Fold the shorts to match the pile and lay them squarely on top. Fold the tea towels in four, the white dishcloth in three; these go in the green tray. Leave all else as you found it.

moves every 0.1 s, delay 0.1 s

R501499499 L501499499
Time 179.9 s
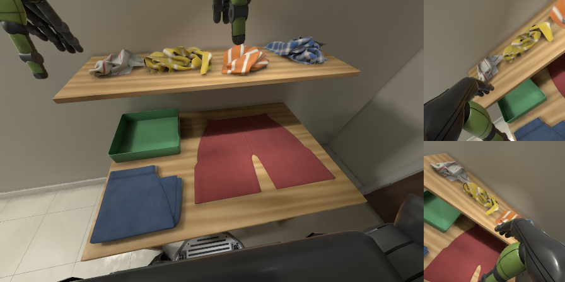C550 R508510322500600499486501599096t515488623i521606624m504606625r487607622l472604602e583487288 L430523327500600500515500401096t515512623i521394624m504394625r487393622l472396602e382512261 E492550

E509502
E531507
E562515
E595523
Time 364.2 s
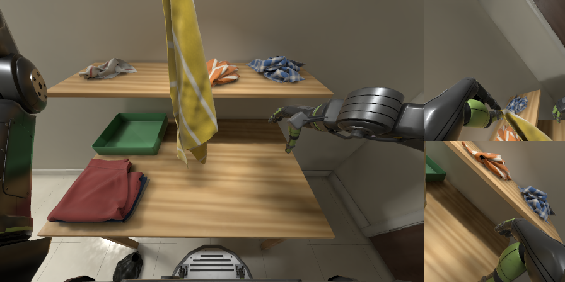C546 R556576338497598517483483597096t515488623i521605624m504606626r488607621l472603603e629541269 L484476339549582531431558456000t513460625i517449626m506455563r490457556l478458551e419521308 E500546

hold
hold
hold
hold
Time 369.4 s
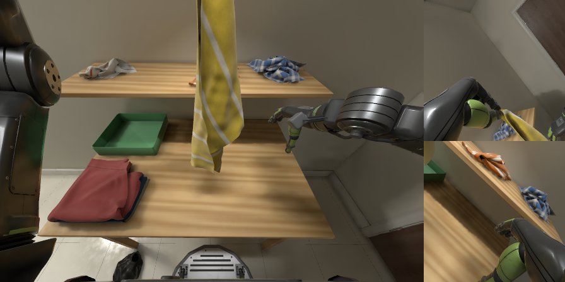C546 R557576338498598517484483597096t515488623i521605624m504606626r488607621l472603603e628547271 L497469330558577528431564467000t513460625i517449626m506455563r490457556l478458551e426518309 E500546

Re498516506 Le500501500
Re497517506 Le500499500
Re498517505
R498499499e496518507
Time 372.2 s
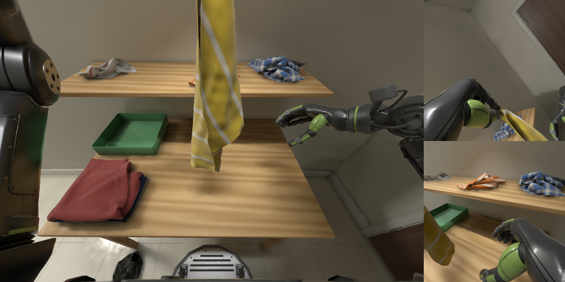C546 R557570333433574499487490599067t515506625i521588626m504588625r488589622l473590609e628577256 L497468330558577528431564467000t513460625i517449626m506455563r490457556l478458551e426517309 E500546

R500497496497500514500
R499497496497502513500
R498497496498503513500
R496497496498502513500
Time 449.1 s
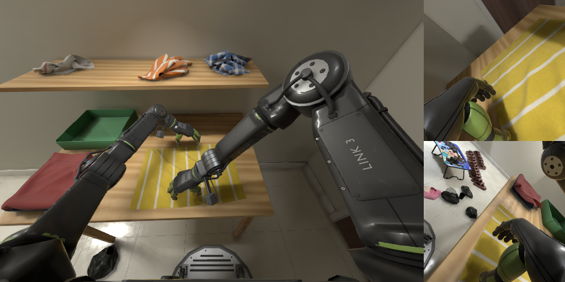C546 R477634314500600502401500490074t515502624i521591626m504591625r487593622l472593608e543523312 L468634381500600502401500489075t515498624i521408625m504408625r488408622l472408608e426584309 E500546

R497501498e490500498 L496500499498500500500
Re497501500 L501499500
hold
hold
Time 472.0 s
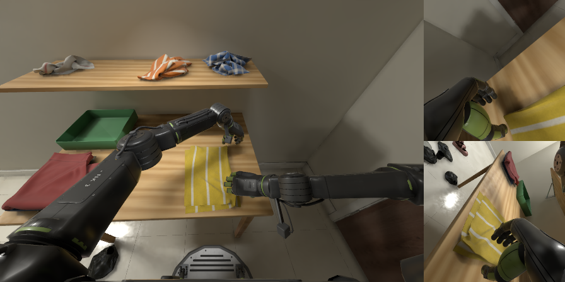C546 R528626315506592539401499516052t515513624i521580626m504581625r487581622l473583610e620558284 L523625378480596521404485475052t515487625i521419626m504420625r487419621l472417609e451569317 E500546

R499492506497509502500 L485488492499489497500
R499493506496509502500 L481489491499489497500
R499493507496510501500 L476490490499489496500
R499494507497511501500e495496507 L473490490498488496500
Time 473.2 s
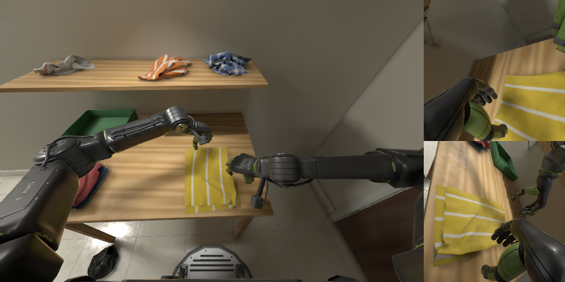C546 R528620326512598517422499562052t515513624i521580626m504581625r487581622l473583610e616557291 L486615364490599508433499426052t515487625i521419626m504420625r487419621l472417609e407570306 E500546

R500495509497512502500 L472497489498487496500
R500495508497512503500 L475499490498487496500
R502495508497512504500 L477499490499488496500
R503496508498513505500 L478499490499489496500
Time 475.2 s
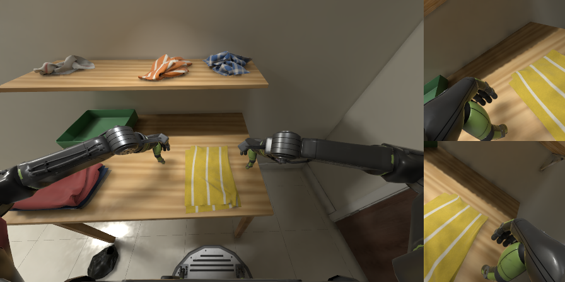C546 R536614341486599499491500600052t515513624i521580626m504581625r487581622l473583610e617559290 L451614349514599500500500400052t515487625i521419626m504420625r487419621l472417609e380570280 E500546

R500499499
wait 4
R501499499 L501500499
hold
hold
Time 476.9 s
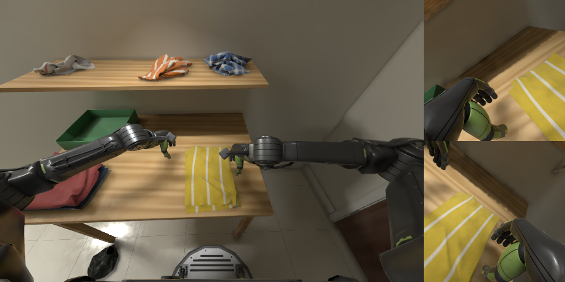C546 R522616333492599493486505599052t515513624i521580626m504581625r487581622l473583610e604561302 L456618359511599505493506400052t515487625i521419626m504420625r487419621l472417609e387574287 E500546

R476508486498497498500 L509507516504504502500
R475509485497497497500 L509508516504504502500
R475510485497497497500 L509509516504504502500e509503509
R475510485498497497500 L509510515504504501500
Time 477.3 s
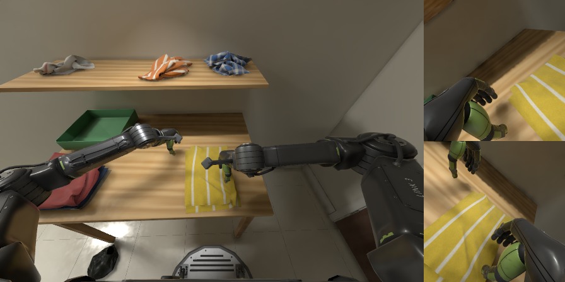C546 R511620327496599489482510598052t515513624i521580626m504581625r487581622l473583610e592564309 L460622367509599510487511402052t515487625i521419626m504420625r487419621l472417609e391576291 E500546

R475511485498497497500 L508509515505504501500
R476512485497497497500 L509511514504504502500
R477512485497497498500 L508511514504503502500
R478512486498497498500 L508511514504503502500
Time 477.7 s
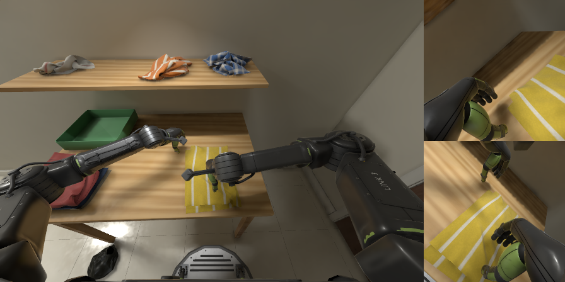C546 R500626321501599485478515596052t515513624i521580626m504581625r487581622l473583610e580568313 L463627374507599515480516403052t515487625i521419626m504420625r487419621l472417609e396579294 E500546

R479512487498497498500 L508511513504504502500
R481512487498497498500 L507511511504504501500
R482512488 L506511510
R483513489 L506511510
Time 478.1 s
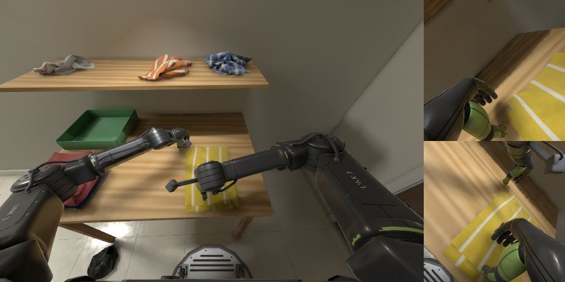C546 R491632315505598482475519595052t515513624i521580626m504581625r487581622l473583610e569572315 L466632380506598520475521405052t515487625i521419626m504420625r487419621l472417609e401582296 E500546

R486514490500500500500 L505511509
R487514490 L505511508
R487514490 L505512508
R488513491 L505511507
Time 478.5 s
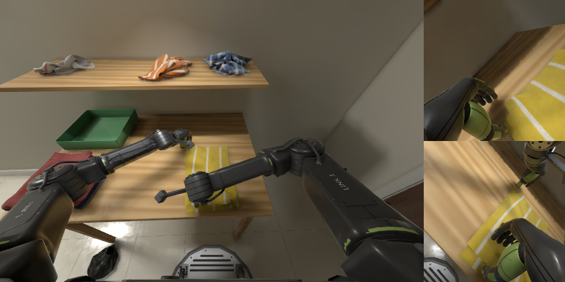C546 R484638311505598482475519595052t515513624i521580626m504581625r487581622l473583610e561577314 L468638384506598520475521406052t515487625i521419626m504420625r487419621l472417609e406585299 E500546

R494507494
R499501498 L501500500
hold
hold
hold
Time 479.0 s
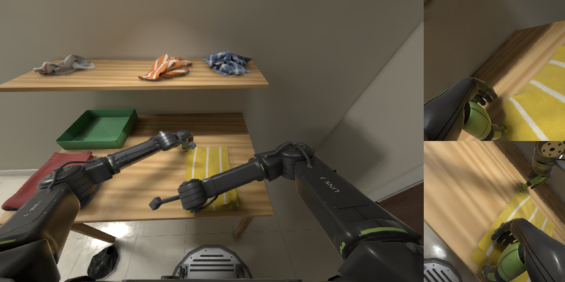C546 R481641309505598482475519595052t515513624i521580626m504581625r487581622l473583610e559578314 L469641386506598520475521406052t515487625i521419626m504420625r487419621l472417609e407586299 E500546

hold
R502499500
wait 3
L501499499
L501500500
L501501500
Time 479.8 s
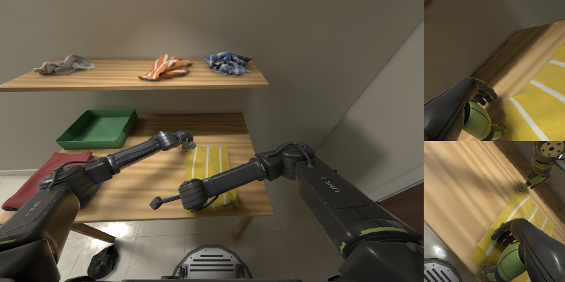C546 R482641310505598482475519595052t515513624i521580626m504581625r487581622l473583610e559578314 L469641386506598520475521406052t515487625i521419626m504420625r487419621l472417609e407586299 E500546

L501502499
L501501499
L501501500
hold
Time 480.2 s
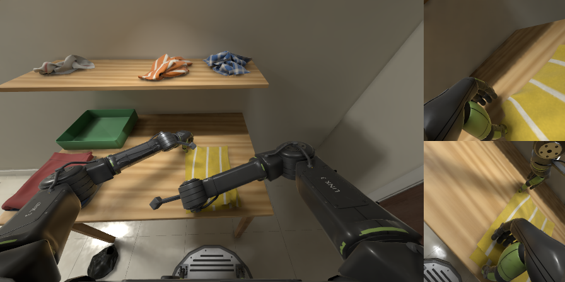C546 R482641310505598482475519595052t515513624i521580626m504581625r487581622l473583610e559578314 L469642386506598520475521406052t515487625i521419626m504420625r487419621l472417609e408586299 E500546

L501501499
L502501499
L502501500
L501501500
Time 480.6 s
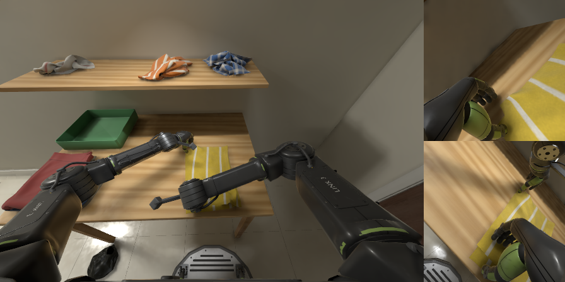C546 R482641310505598482475519595052t515513624i521580626m504581625r487581622l473583610e559578314 L469643386506598520475521406052t515487625i521419626m504420625r487419621l472417609e408587299 E500546

L501501499
L501502499
Lt500500499
hold
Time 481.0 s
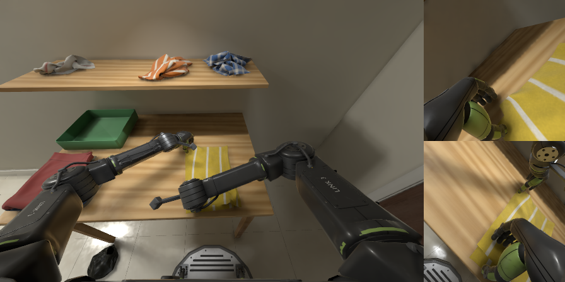C546 R482641310505598482475519595052t515513624i521580626m504581625r487581622l473583610e559578314 L469643387506598520475521406052t514487624i521419626m504420625r487419621l472417609e408587299 E500546

hold
Lt501499500
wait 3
R501500499
hold
R501500499 L500502500t501500501
R501501499
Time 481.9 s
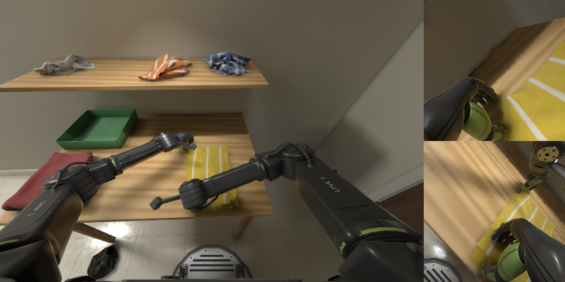C546 R482641310505598482474519595052t515513624i521580626m504581625r487581622l473583610e559578314 L469643387506598520474521406052t515487624i521419626m504420625r487419621l472417609e408587299 E500546

L500502499
R500500499
R500500499 L500502499
R501501499
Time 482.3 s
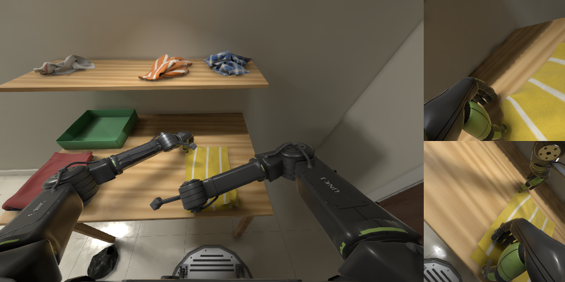C546 R481642310505598482475519595052t515513624i521580626m504581625r487581622l473583610e559578314 L469643387506598520474521406052t515487625i521419626m504420625r487419621l472417609e408587300 E500546

Lt502499500
R501500499
R501500499
R501501499
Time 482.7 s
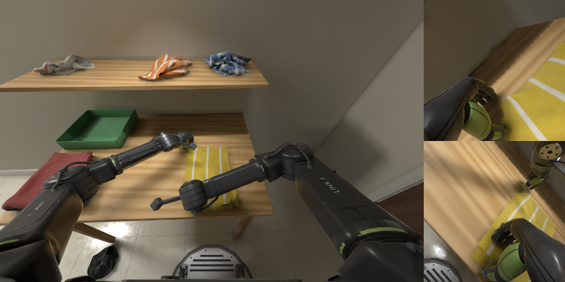C546 R482643309505598482475519595052t515513624i521580626m504581625r487581622l473583610e559579314 L469643387506598520474521406052t515486625i521419626m504420625r487419621l472417609e408587300 E500546

Lt501500500
hold
hold
R501500499
R501500497
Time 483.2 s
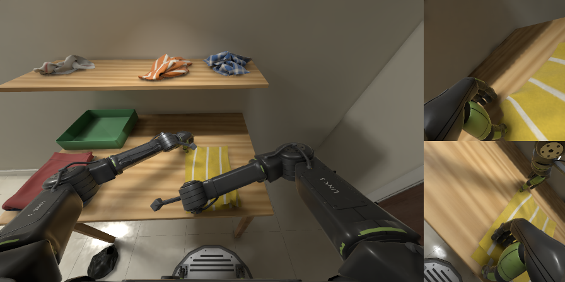C546 R482643309505598482475519595052t515513624i521580626m504581625r487581622l473583610e559579314 L469643387506598520474521406052t515486624i521419626m504420625r487419621l472417609e408587300 E500546

R501500495 Lt501501500
R501500495
R502501495
R502501495
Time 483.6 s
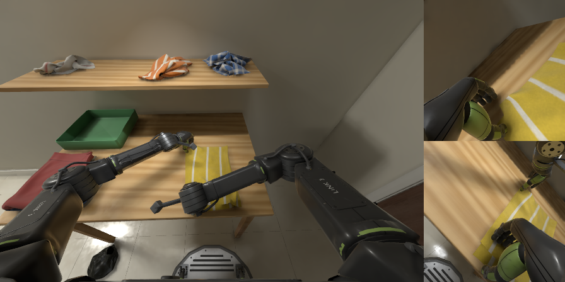C546 R482644307505598482475519595052t515513624i521580626m504581625r487581622l473583610e559580313 L469643387506598520474521406052t515487624i521419626m504420625r487419621l472417609e408587300 E500546

R502500496
R501501495
R501500495
R502500494
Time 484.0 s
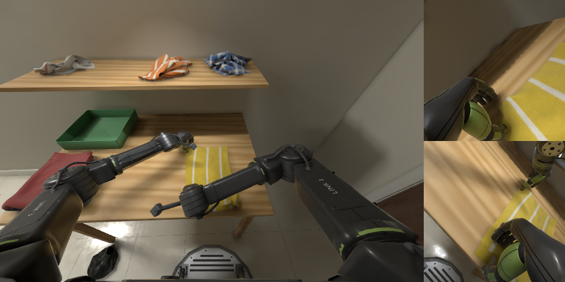C546 R482644306505598482475518595052t515513624i521581625m504581625r487581622l473583610e559580313 L469643387506598520474521406052t515487624i521419626m504420625r487419621l472417609e408587300 E500546

R502500494
R502500495 L501502499t500501501
R502500495
R501499495
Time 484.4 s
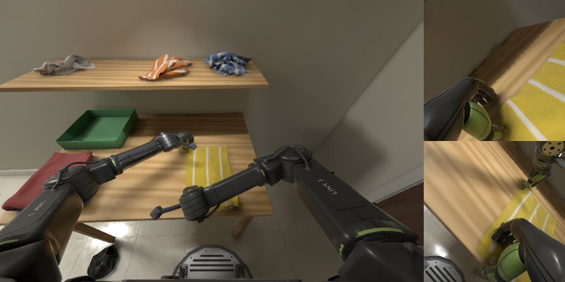C546 R483644304505598482474519595053t515513624i521581625m504581625r487581622l473583610e559580313 L469643387506598520474521406052t515487625i521419626m504420625r487419621l472417609e409587300 E500546

R501500495
R501500495i500498500 Lt501501500
R502499496
hold
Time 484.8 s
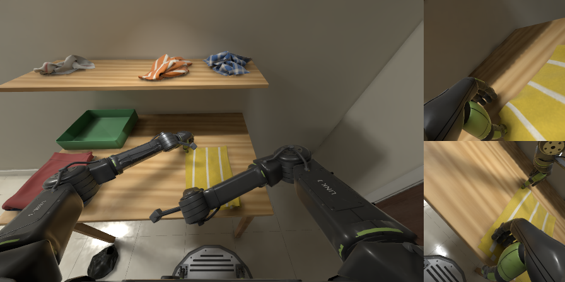C546 R483644302505598482475519595052t515513624i521581626m504581625r487581622l473583610e558581313 L469643387506598520474521406052t515487625i521419626m504420625r487419621l472417609e409587300 E500546

R501500499i501498500 L500502499
hold
Lt502501500
Lt502501499
R500499498
R501500497
R502500496i500499499
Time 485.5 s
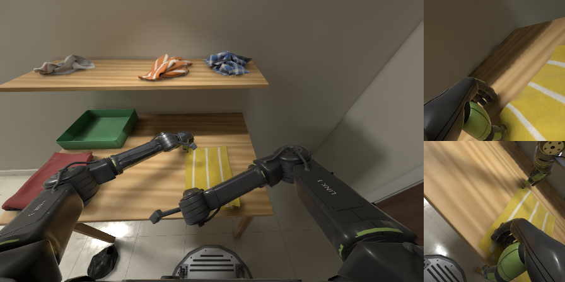C546 R483644302505598482475519595052t515513624i522580626m504581625r487581622l473583610e558581313 L469643387506598520474521406052t515487624i521419626m504420625r487419621l472417609e409587300 E500546

R502499496
R502500496i499500500 Lt501500501
R501500496 L500502499
hold
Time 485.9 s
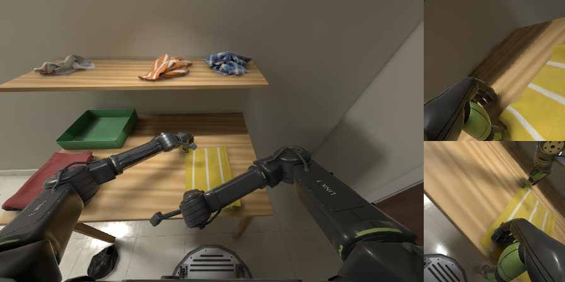C546 R483644300505598482474519595052t515513624i521580625m504581625r487581622l473583610e558581313 L469643387506598520474521406052t515487624i521419626m504420625r487419621l472417609e409587300 E500546

Rm500499500
hold
hold
R502490500t500496500i500505500m500503500r500504500l500504500 L500493497t502505501i500496500m500495500r500496500l500496500
R502481500m501504499 L500484495t502506500
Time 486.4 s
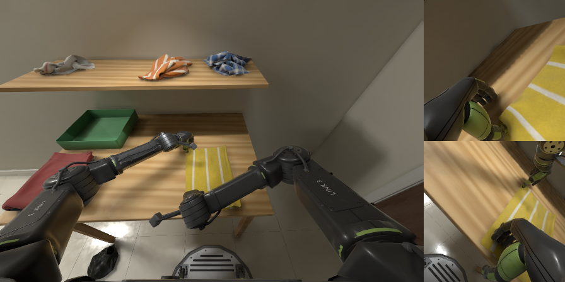C546 R483642300505598482475519595053t515513624i521581625m504581626r487582622l473584610e558580313 L469643387506598519474520405054t516488625i521419626m504419625r487418621l472416609e408587299 E500546

R502481502501501501500m500503500 L501482495500499500500t500504500
R505487504i500501500 L501486493499497500500
R510489506501502502500 L500488491498497499500t498499500
R515490509502502503500 L500490489498497498500t499499500
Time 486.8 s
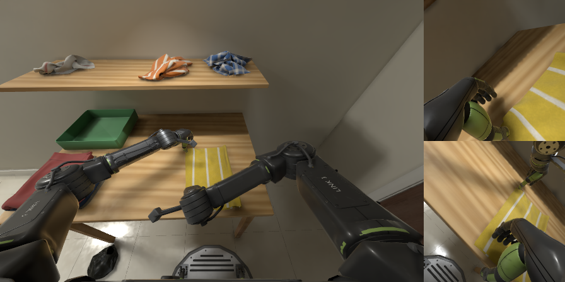C546 R486636302503599483476517596060t515509624i521585625m504584625r487585622l473587610e561577314 L469636384506598518478519404061t516492625i521416626m504415625r487415621l472413609e406585299 E500546

R521491512503502503500 L501491487497496498500
R525491515503503503500 L501491484497496499500
R529492518502503503500 L501492482497496499500
R532493520502502503500 L501493481497496499500
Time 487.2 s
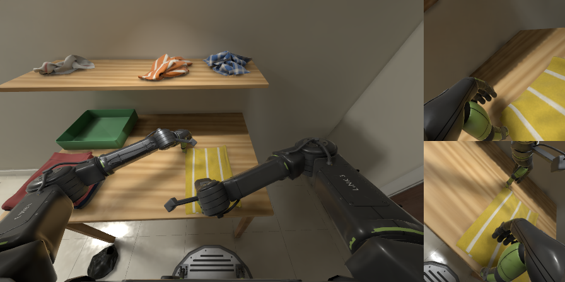C546 R496632309498599487479512597060t515509624i521585625m504584625r487585622l473587610e575573313 L469633377507599515484516403061t515491625i521416626m504415625r487415621l472413609e403585297 E500546

R532494522503503503500 L500495480497496499500
R530496523503503503500 L500496479496496498500e493498495
R526498523502502503500 L500498478496495498500e494499495
R522499523502502503500 L501499478497494498500e495501495
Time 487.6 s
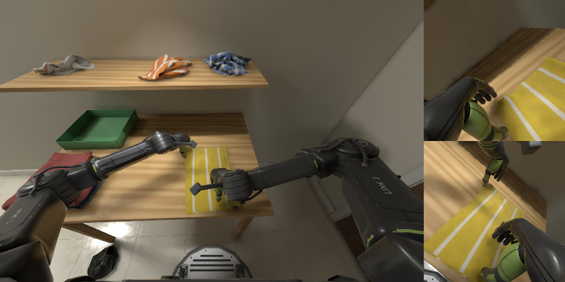C546 R508631320493599491482508598060t515509624i521585625m504584625r487585622l473587610e592569308 L469632368509599510492511401061t515491625i521416626m504415625r487415621l472413609e399585294 E500546

R520500524502502503500 L503501477497494498500
R519501526502502503500 L504502475496494498500
R518503527503502502500 L505503475496493498500
R516504526503502502500 L505504476496493498500
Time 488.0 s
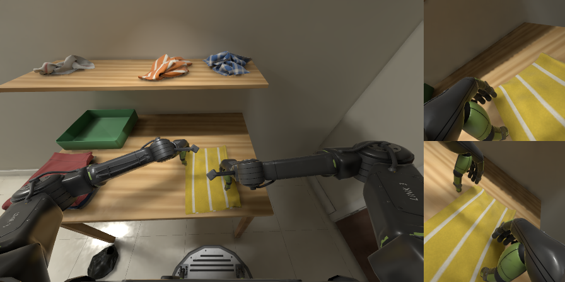C546 R517632332489599494485504599060t515509624i521585625m504584625r487585622l473587610e601567303 L470633358512599507502506400061t515491625i521416626m504415625r487415621l472413609e398587291 E500546

R512505524502502503500 L506505477497494498500
R509505522502502503500 L507505477497495498500
R506505519 L507506479497496498500
R503506516501501501500 L506506481498496499500
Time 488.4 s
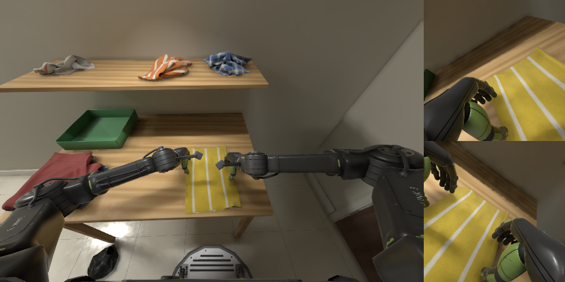C546 R521635342486599497487501599060t515509624i521585625m504584625r487585622l473587610e603567301 L473636348515599503510502401061t515491625i521416626m504415625r487415621l472413609e398591289 E500546

R499508514501501501500 L506508482
R497509512 L507510483
R497505506 L505506489
R499501501
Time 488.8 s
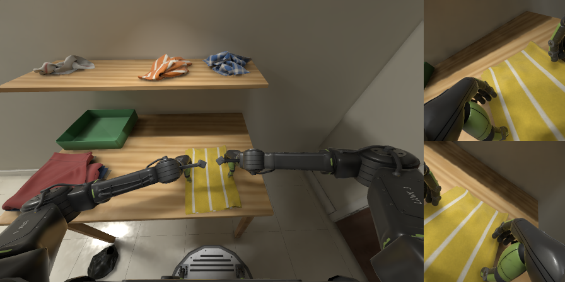C546 R520638347485599497488501599060t515509624i521585625m504584625r487585622l473587610e601569302 L476639341515599503512501401061t515491625i521416626m504415625r487415621l472413609e400594287 E500546

hold
hold
R500502499 L500502500
R499506499 L500506500e500499501
R499507499 L500507499
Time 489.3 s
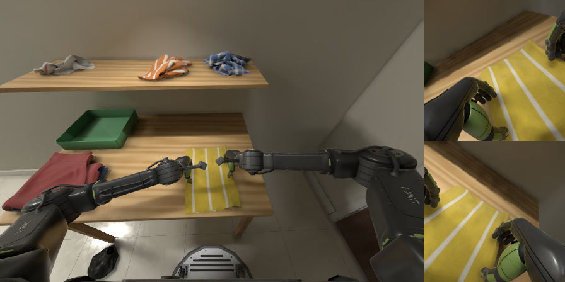C546 R520640347485599498488501599060t515509624i521585625m504584625r487585622l473587610e601570302 L476641342515599503512501401061t515491625i521416626m504415625r487415621l472413609e400594287 E500546

R499507499 L500507500
R499506499 L501507499
R499506499 L501506499
R500504499
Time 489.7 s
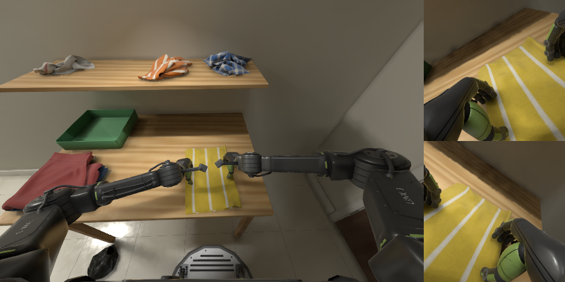C546 R520643347485599498488501599060t515509624i521585625m504584625r487585622l473587610e600572302 L476644342515599503512501401061t515491625i521416626m504415625r487415621l472413609e400595287 E500546

L500501499
hold
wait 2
R500499500
R500501500 L500501500m501500500
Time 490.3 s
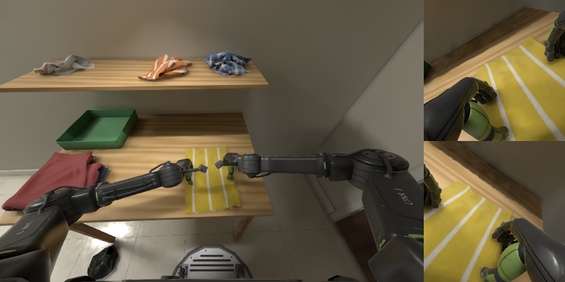C546 R520644347485599498488501599060t515509624i521585625m504584625r487585622l473587610e600572302 L476645342515599503512501401061t515491625i521416626m504415625r487415621l472413609e400595287 E500546

R499502499 L500502500
R499503499
R499503499 L501502498499500499500m500499501
R500503499
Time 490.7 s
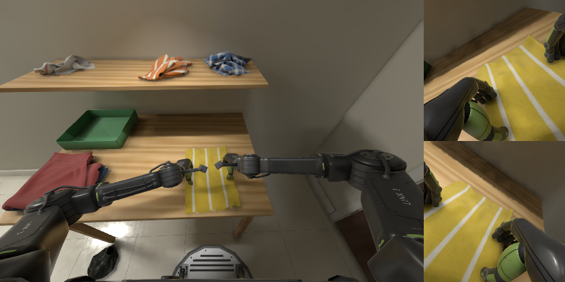C546 R520645347485599498488500599060t515509624i521585625m504584625r487585622l473587610e600573302 L476645342515599503512501401060t515491625i521416626m504416625r487415621l472413609e400596287 E500546

R500503499
L500503499
Rm500501500
R500503498m500502501
Lm500499502
R500503498 Lm500498502
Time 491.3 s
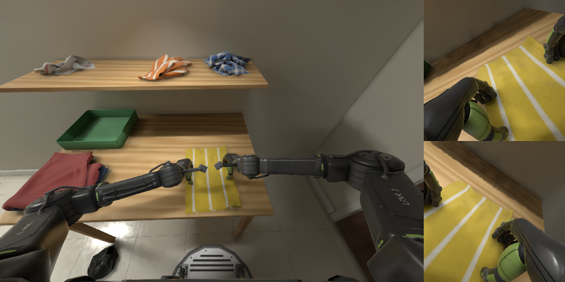C546 R520646348485599499488499599060t515509624i521585625m504584625r487585622l473587610e599574302 L476645343515599504513502401060t515491625i521416626m504416625r487415621l472413609e400596287 E500546

Rm501502501r501501499
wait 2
Rm500503501
Lm500497501
Rm500503502r499500501
hold
Rt500505500i500495500m500496501r500495500l500496500 Lt500496500i500504500m500504501r500505500l500506500
Rm500495500r500495500 Lm500505500
Rt500505500i500495500m500495500r500495500 Lt500496500i500504500r500505500l500505500
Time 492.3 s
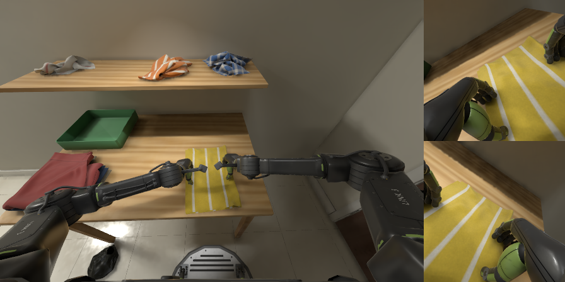C546 R520645348485599499488499599054t515512624i521581625m504582625r488582621l473583610e599574302 L476645343515599504513502401056t515488625i521418626m504417625r487419621l472418609e400596287 E500546

Rt500504500i500495500m500495500r500495500l500497499 Lt500496500i500505500m500505500r500505500l500505500
R500503497t500504500i500495500r500495500 Lt500496500i500505500r500505500l500506500
Rt500504500i500495500m500501501r500495500l500496500 Lt500496500i500505500m500504501r500505500
R500504497t500504500i500495500r500495500l500494500 Lt500496500i500505500m500505501r500505500l500505500
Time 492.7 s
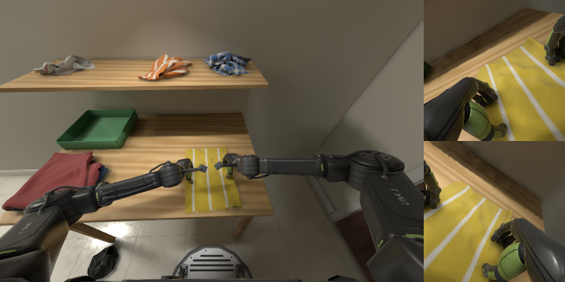C546 R519646348485599499488499599045t515517624i521576625m504579625r488576622l473580609e599574302 L476645343515599504512502401048t515485625i521424626m504421625r487424621l472425609e400596287 E500546

Rt500504500i500495500r500495500 Lt500496500i500506500r500505500l500506500
Rt500504500i500495500m500501501r500495500l500495500 L500504498t500495500i500506500m500505500r500505500
Rt500504500i500495500r500495500l500495500 Lt500495500i500506500m500505500r500505500l500505500
Rt500504500i500495500r500495500l500495500 Lt499495500i500506500r500505500l500505500
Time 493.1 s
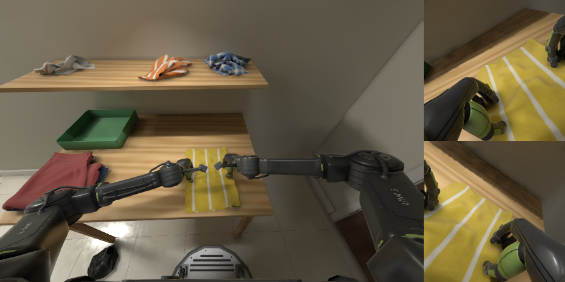C546 R519646348485599499488499599038t515521624i521569625m504579624r488572622l473573609e599574302 L476645343515599504512502401037t516480625i521431626m504424625r487431621l472431609e400596287 E500546

Rt500504500i500495500r500494500l500495500 L500503497t499495500i500506500m500504501r500505500l500505500
R500503497t499504500i500495500r500494500l500495500 Lt500494500i500506500m500504501r500505500l501505500
Rt499505500i500495500r500494500l500495500 Lt500494500i500506500m500504501r500505500l501505500
Rt500505500i500495500r500493499l500495500 Lt500493499i500506499m499505500r500505500l500505500
